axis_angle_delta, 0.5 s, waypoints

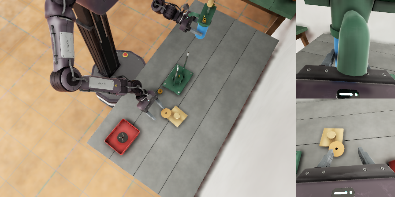R 543 -253 833, 75 -3 -66, -2 -100 2, 71. L 496 268 944, 95 18 -25, 19 -98 0, 57. Base. Camera 697 -558 1974, -20 28 -94, 83 56 -1

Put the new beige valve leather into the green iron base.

right position: 1.3 3.4 -0.3; rotation: -0.28 -0.56 0.78 1.5
left position: -0.1 0.0 0.3; rotation: 0.03 -1.00 0.03 0.4; gripper: 4.0
base: 0.0 0.0 0.0
